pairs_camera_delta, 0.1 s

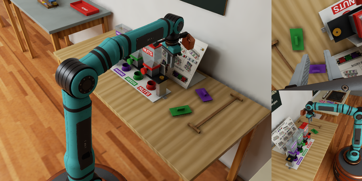R 183 -143 1297, 4 77 64, -42 -57 70, 29. Base. Camera 1000, -4 -77 -64

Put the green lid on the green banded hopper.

position x=+22 y=+60 z=+13 rotation rx=+0.1 ry=+3.0 rz=+2.6 | base forward=+0 left=+0 turn_left=+0.0
